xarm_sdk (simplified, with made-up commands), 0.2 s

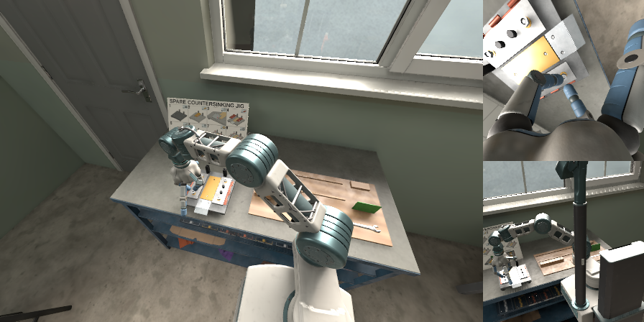R 380 489 86, 0 0 -100, -22 98 0, 8, tips 0 -14 158, 124 0 138, 0 13 157, -124 0 138. Base. Camera 16 182 728, 65 16 -74, 24 -97 0
arm.set_servo_cartesian([380.1, 489.2, 86.1, 180.0, -0.1, -167.4])
arm.set_gripper_position(42)
arm.move_thumb(0.0, -13.6, 157.6)
arm.move_index(123.8, 0.0, 138.0)
arm.move_middle(0.0, 13.4, 157.3)
arm.move_ring(-124.4, 0.0, 137.7)
base.move(0.0, 0.0, 0.0)

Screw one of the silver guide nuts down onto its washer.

arm.set_servo_cartesian([380.1, 489.3, 94.9, 180.1, -0.2, -167.4])
arm.set_gripper_position(43)
arm.move_thumb(0.0, -13.1, 157.0)
arm.move_index(123.6, 0.0, 137.8)
arm.move_middle(0.0, 13.3, 157.2)
arm.move_ring(-123.8, 0.0, 138.4)
